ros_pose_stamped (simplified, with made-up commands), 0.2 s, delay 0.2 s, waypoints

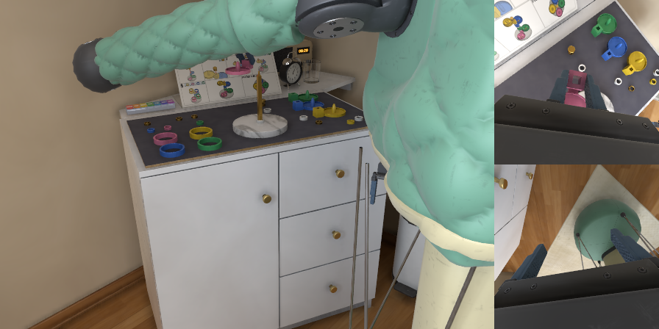R 441 -82 656, -14 10 -98, -56 -83 0, 110. L 874 281 1009, 48 -37 -80, -61 -79 0, 28. Camera -634 472 1329, 90 -11 -42, -13 -99 -3
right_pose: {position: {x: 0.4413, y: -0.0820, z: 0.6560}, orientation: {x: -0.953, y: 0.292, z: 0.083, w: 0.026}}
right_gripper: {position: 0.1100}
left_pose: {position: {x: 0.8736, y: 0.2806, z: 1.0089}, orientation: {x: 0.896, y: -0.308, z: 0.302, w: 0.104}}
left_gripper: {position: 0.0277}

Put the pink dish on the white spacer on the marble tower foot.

right_pose: {position: {x: 0.4417, y: -0.0817, z: 0.6560}, orientation: {x: -0.953, y: 0.292, z: 0.083, w: 0.025}}
left_pose: {position: {x: 0.7940, y: 0.2716, z: 1.0537}, orientation: {x: 0.951, y: -0.031, z: 0.308, w: 0.010}}
left_gripper: {position: 0.0198}
